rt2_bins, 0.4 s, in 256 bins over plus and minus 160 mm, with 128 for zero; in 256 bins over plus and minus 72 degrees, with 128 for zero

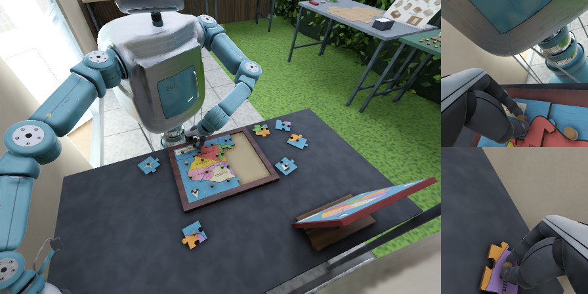R 513 -669 28, 0 0 -100, 100 5 0, 2, tips 15 34 125, 16 58 126, 6 44 74. L 335 -97 45, 1 0 -100, 94 35 1, 2, tips 15 -33 124, 16 -57 126, 7 -44 68. Base. Camera 796 -450 677, -45 49 -75, 74 67 -1

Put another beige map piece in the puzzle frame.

0 128 128 127 128 128 128 255 129 130 127 128 127 127 128 128 125 128 127 124 128 128 128 255 128 128 128 128 128 128 128 128 128 128 128 128
